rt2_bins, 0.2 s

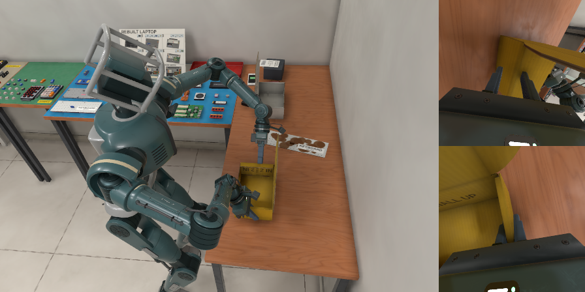R 451 -73 21, 50 0 -86, -1 -100 0, 9. L 456 165 80, -2 -66 -75, -1 -75 66, 39. Base. Camera 506 -780 1099, -16 70 -70, 99 15 -8

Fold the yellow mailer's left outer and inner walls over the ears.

0 128 128 128 128 128 128 255 128 115 130 147 127 129 123 128 128 128
